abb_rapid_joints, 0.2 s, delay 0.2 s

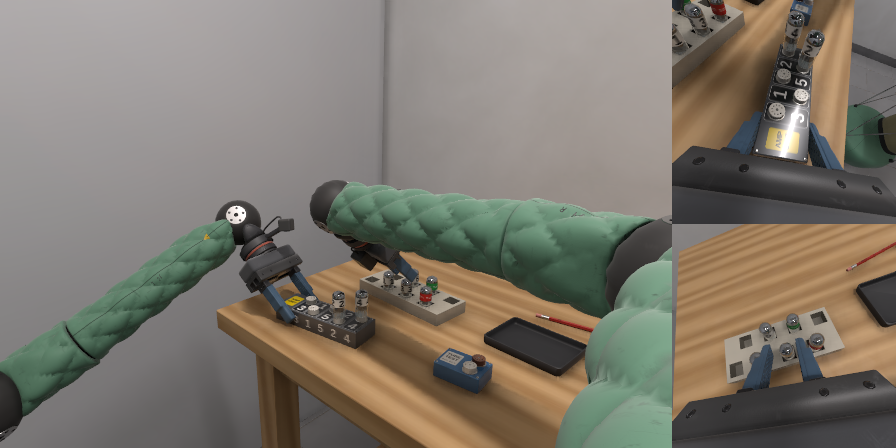R joints 90 -2 -95 77 45 -90 96, 888 262 76, 68 -19 -71, -26 -97 0, 33. L joints 26 45 -7 103 -84 95 124, 730 377 20, 7 -75 -66, -100 -9 0, 60. Torso joints 525. Camera 199 -199 417, 71 65 -29, 67 -74 -1
T_ROB_R: MoveAbsJ [89.7,-2.1,-94.6,77.2,45.4,-89.8,96.4], vmax, fine, tool0;
T_ROB_R: g_MoveTo 32.6;
T_ROB_L: MoveAbsJ [25.5,44.8,-6.5,102.8,-84.4,95.1,124.5], vmax, fine, tool0;
T_ROB_L: g_MoveTo 59.6;
Set_torso [524.8];

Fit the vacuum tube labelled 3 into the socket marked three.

T_ROB_R: MoveAbsJ [88.5,-2.3,-96.1,75.8,44.6,-87.8,96.9], vmax, fine, tool0;
T_ROB_L: MoveAbsJ [25.2,44.7,-6.9,102.7,-84.9,95.0,124.1], vmax, fine, tool0;
T_ROB_L: g_MoveTo 49.7;
